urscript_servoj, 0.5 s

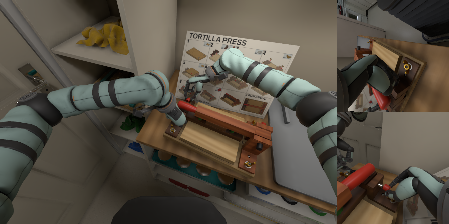R joints 76 44 -64 66 147 -79 -5, 543 -83 86, -47 24 -85, 45 89 0, 4, tips 13 28 104, 13 51 105, 6 38 54. L joints 75 37 -62 112 98 -82 -26, 427 -23 87, 50 -2 -86, 54 79 29, 0, tips 17 -37 68, 14 -41 105, 5 -37 62. Torso joints 237. Base. Camera 144 2 505, 61 1 -79, 1 -100 0
servoj([1.3187, 0.7704, -1.1130, 1.1523, 2.5716, -1.3819, -0.0915]) # right
rq_move(244) # right
set_thumb([0.013, 0.028, 0.104]) # right
set_index([0.013, 0.051, 0.105]) # right
set_middle([0.006, 0.038, 0.054]) # right
servoj([1.3023, 0.6424, -1.0747, 1.9505, 1.7082, -1.4296, -0.4572]) # left
rq_move(255) # left
set_thumb([0.017, -0.037, 0.068]) # left
set_index([0.014, -0.041, 0.105]) # left
set_middle([0.005, -0.037, 0.062]) # left
set_torso([0.237])
set_base([0.000, 0.000, 0.0000])

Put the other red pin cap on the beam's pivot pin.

servoj([1.3143, 0.7523, -1.1021, 1.1343, 2.5671, -1.4044, -0.0927]) # right
rq_move(255) # right
set_thumb([0.013, 0.032, 0.103]) # right
set_index([0.014, 0.047, 0.104]) # right
servoj([1.3004, 0.6406, -1.0744, 1.9452, 1.7051, -1.4278, -0.4623]) # left
set_index([0.014, -0.042, 0.105]) # left
set_base([0.000, 0.000, 0.0007])
